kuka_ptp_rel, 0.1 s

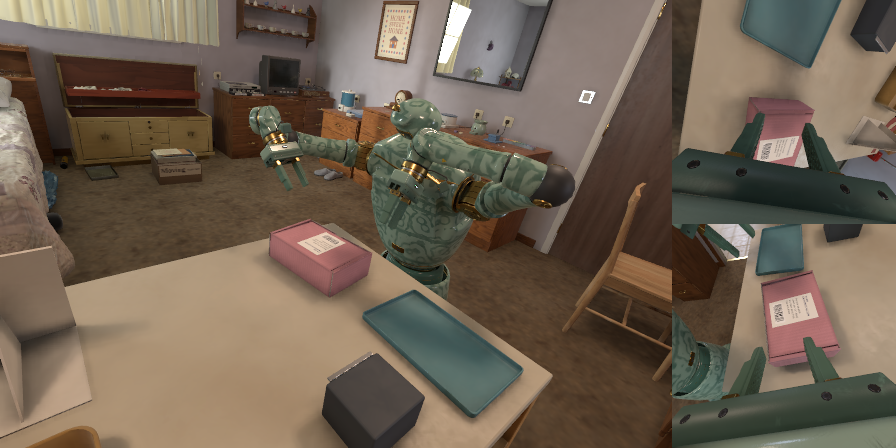R joints 118 39 -69 84 -85 98 -75, 610 -101 192, -6 72 -69, 100 9 0, 50. L joints 154 45 -99 126 -118 105 -39, 529 175 178, 50 4 -87, 86 8 50, 50. Torso joints 93. Base. Camera 1207 627 550, -65 -61 -45, -72 68 13

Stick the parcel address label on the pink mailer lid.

R: PTP_REL {A1 0.50, A2 0.50, A3 -0.12, A4 -0.70, A5 0.03, A6 1.13, A7 -1.20}
L: PTP_REL {A1 -0.29, A2 1.31, A3 0.78, A4 -0.68, A5 0.02, A6 1.09, A7 -2.32}
